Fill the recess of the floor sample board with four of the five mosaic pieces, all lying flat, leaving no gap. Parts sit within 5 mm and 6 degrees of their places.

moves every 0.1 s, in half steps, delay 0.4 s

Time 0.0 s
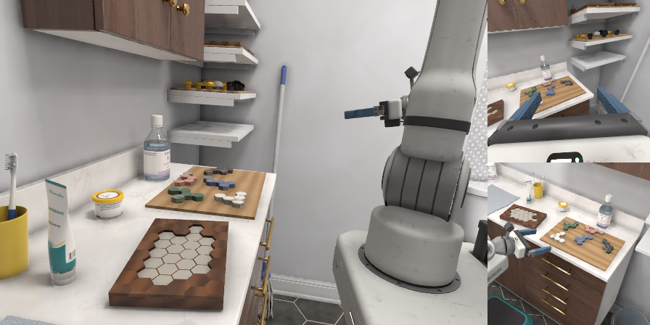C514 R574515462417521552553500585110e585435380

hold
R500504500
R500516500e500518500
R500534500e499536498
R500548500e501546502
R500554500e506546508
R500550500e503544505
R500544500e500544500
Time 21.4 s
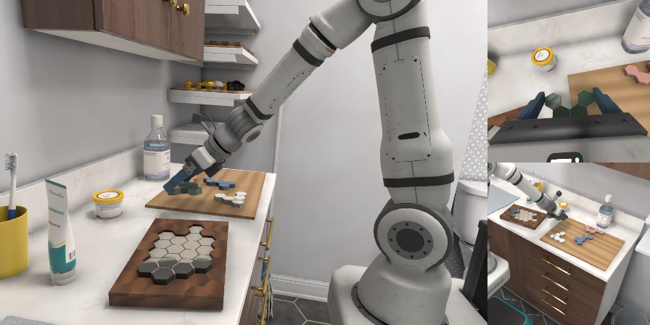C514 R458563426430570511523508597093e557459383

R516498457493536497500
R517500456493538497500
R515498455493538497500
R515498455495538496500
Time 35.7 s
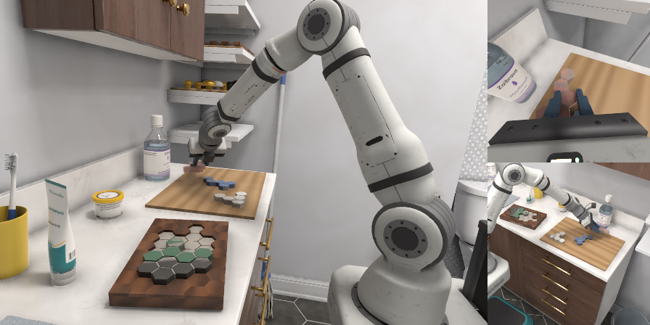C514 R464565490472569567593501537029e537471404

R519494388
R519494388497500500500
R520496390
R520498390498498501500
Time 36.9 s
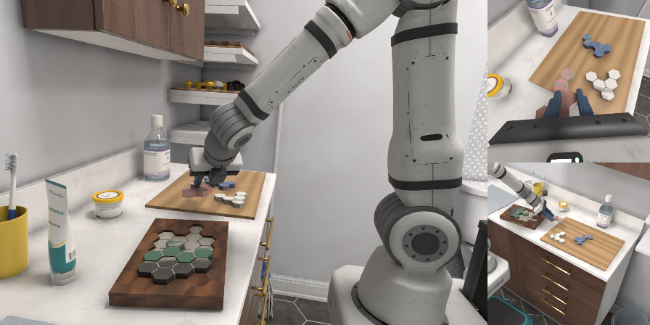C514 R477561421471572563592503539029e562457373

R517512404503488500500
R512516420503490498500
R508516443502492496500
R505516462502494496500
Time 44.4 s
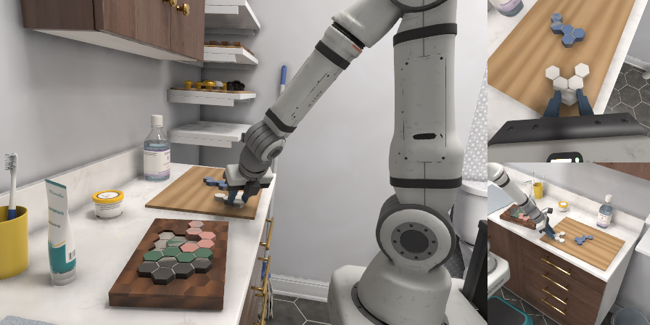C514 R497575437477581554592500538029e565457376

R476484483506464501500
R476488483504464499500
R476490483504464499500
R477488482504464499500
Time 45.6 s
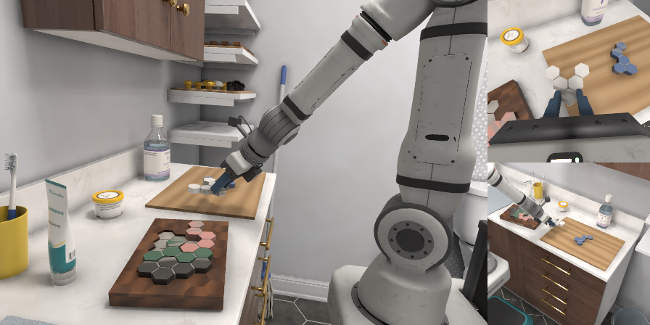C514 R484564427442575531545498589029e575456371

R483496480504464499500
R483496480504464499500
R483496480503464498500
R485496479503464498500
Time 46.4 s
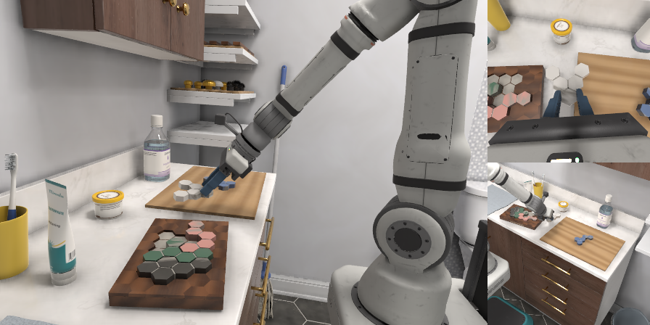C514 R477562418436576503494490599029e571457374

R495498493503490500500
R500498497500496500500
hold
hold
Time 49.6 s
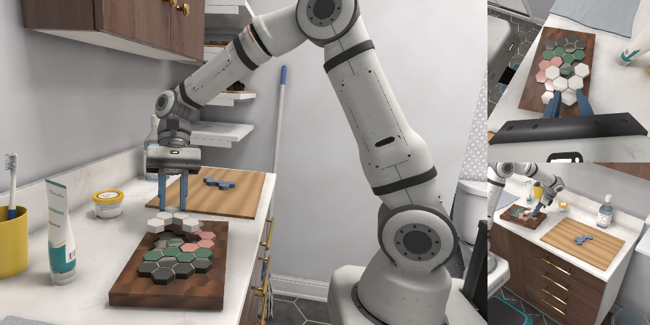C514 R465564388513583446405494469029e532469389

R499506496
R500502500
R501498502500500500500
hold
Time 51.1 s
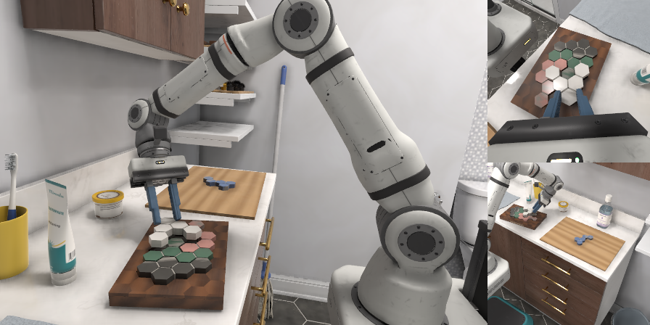C514 R464568383530581449415500448029e523474388

R500510500
R500510500
R500510500
hold
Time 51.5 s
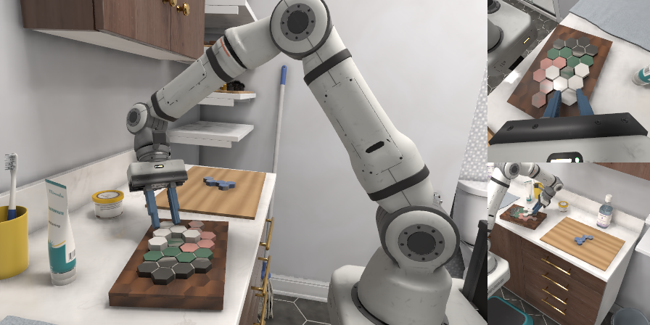C514 R464570383531581450415500447029e522475388

hold
hold
R500502500500500500512
hold
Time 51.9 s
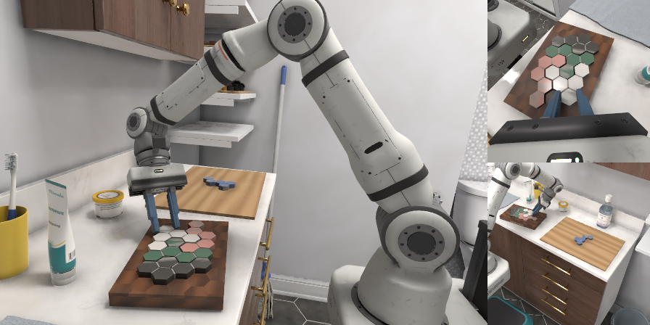C514 R464572383531581450415500447029e521475388

hold
hold
hold
hold
R501480502
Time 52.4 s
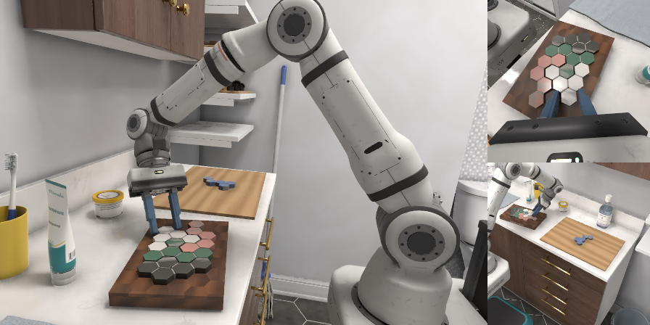C514 R464573383531581450415500447041e521476388

R500460503
R490438517
R480428534500500500540
R470426551500500500540
R466430559500500500540
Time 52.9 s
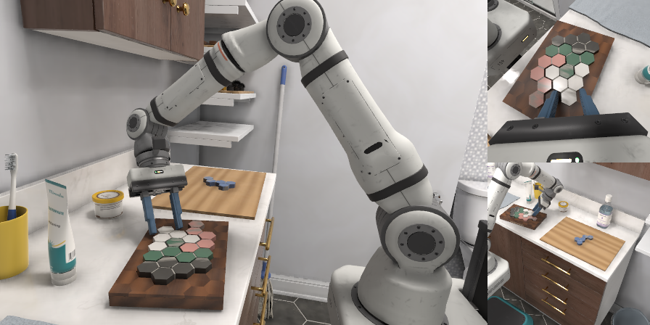C514 R464572383531581450415500447041e521475388

R468446552499500498540
R476464539499500498540
R486482522500500500540
R496494508500500500535
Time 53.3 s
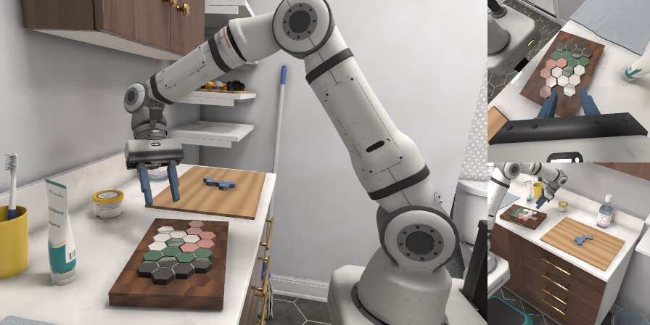C514 R460557389530581450415499447048e523474390

hold
hold
hold
hold
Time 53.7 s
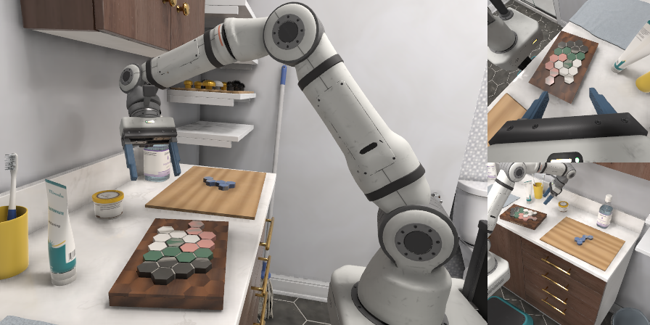C514 R455549397531581450415500447084e520477393

hold
hold
hold
hold
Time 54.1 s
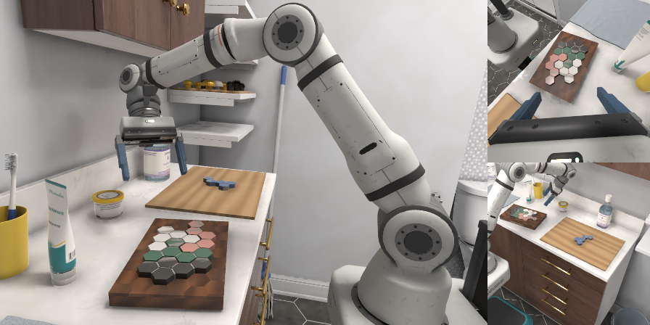C514 R455549397531581450415500447110e520478393

hold
hold
hold
hold
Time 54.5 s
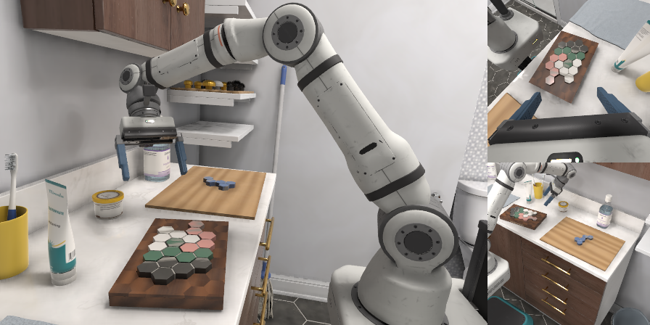C514 R455549397531581450415500447110e520478393

hold
hold
hold
hold
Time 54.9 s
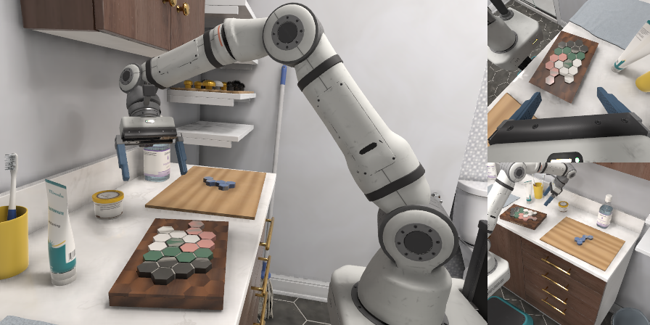C514 R455549397531581450415500447110e520478393

done
